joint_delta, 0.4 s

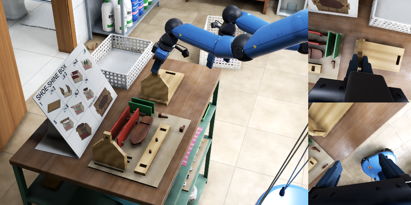R joints -25 20 94 0 -106 -136, 527 -3 200, 12 6 -99, -31 -95 -10, 94. L joints -8 43 47 -8 -72 22, 743 157 172, 33 8 -94, 23 -97 0, 14. Torso joints 831. Base. Camera -86 1409 1152, 44 -66 -61, -83 -56 1

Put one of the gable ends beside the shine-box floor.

L500502490499508501486
